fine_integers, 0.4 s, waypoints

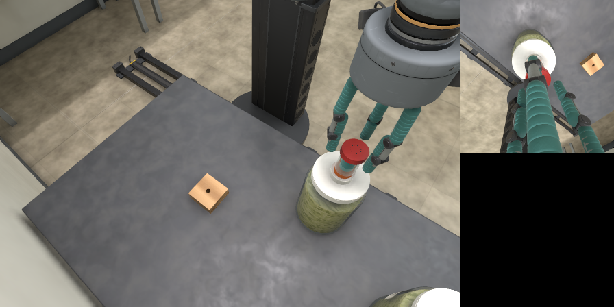R 474 477 286, 4 2 -100, 100 -1 4, 55. Camera 772 501 675, -37 -37 -85, -64 77 -6
47426,47724,28625,22206,22011,592,5535

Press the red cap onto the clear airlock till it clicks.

47019,47229,31900,22187,21981,521,9535
